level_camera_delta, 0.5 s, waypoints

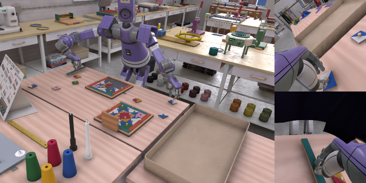R -463 735 1774, 0 100 0, 100 0 5, 4, tips 16 38 125, 24 56 126, 7 57 126, -10 41 65. L 295 725 1353, 0 100 0, -68 0 73, 23, tips 15 -28 124, 24 -65 126, 6 -66 125, -10 -40 66. Base. Camera 777, 3 46 89, 100 -7 0

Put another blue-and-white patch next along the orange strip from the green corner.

R556465476500529500496t500504499i499499500m500497499r500500501 L500500500499500500501t500500500i500500500m500499500r500500499 B500500500
